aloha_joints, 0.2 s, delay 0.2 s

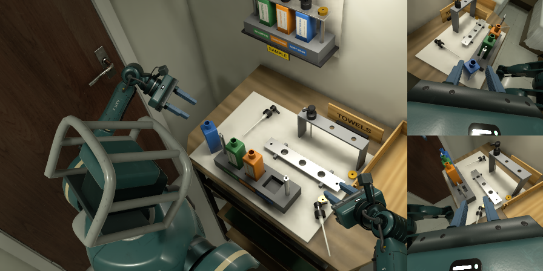R joints 60 84 -61 114 -51 52 -54, 431 -247 231, 29 77 -57, 93 -36 0, 36. L joints 15 48 13 112 -80 93 -43, 417 277 225, 26 -76 -59, -94 -33 0, 50. Torso joints 406. Base. Camera -20 -464 1203, 32 51 -80, 66 -72 -20
[0.264, 0.846, 0.221, 1.956, -1.393, 1.627, -0.743, 0.45, 1.055, 1.464, -1.061, 1.988, -0.886, 0.901, -0.951, 0.32, 0.406, 0.000, 0.000, 0.000]

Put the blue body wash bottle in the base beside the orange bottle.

[0.252, 0.833, 0.208, 1.963, -1.413, 1.612, -0.750, 0.45, 1.055, 1.462, -1.061, 1.987, -0.886, 0.903, -0.952, 0.32, 0.406, 0.000, 0.000, 0.000]
